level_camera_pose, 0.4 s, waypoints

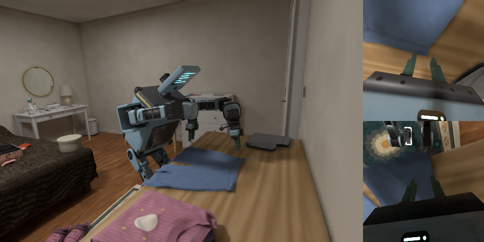R 51 468 1378, -8 100 6, 48 -1 87, 36. L 334 466 1170, 16 98 -7, 44 -1 90, 36. Base. Camera 1333, -1 24 97, 100 4 0
R513617595492600506548499587036 L583616542516598493544499590036 B500500500

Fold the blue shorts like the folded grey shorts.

R514618598491599506548499588036 L583617542516598493544499590036 B500501500
